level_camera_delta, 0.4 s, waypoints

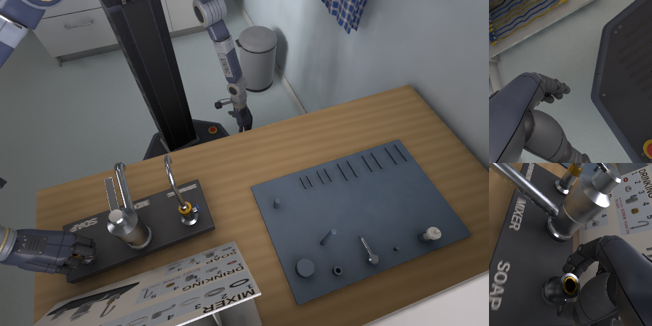R -371 626 138, 0 100 0, 100 0 2, 36, tips 15 21 125, 23 72 125, 6 72 125, -10 40 66, -21 39 59. L -46 1070 842, -27 87 40, -49 -49 72, 96, tips 15 12 123, 21 -106 124, 4 -106 125, -13 -107 122, -28 -104 102. Base. Camera 1505, 0 86 50, 100 0 0

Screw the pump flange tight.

R501500499500405500499t500500500i500499500m500500500l500500500 L500500500500500500500 B500500500
